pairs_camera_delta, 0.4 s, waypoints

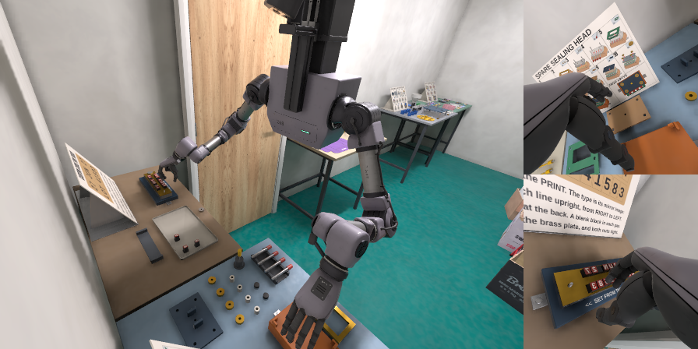R -475 21 1277, -9 85 52, -98 -18 13, 44, tips 15 17 125, 23 76 125, 5 76 125, -11 40 66, -27 38 59. L 100 345 606, -8 86 51, 69 -32 65, 96, tips 15 12 123, 26 -105 124, 5 -106 125, -16 -106 122, -40 -102 103. Base. Camera 795, 8 -86 -51

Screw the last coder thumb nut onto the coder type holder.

R: position x=+51 y=+23 z=-31 rotation rx=+1.7 ry=-23.7 rz=-14.6 grip=-1 thumb thumb_x=+0 thumb_y=+0 thumb_z=+0 index index_x=+0 index_y=+1 index_z=+0 middle middle_x=+0 middle_y=+0 middle_z=+0 ring ring_x=+0 ring_y=+0 ring_z=+0 little little_x=+0 little_y=+0 little_z=+0 | L: position x=+0 y=+0 z=+0 | base forward=+0 left=+0 turn_left=+0.0
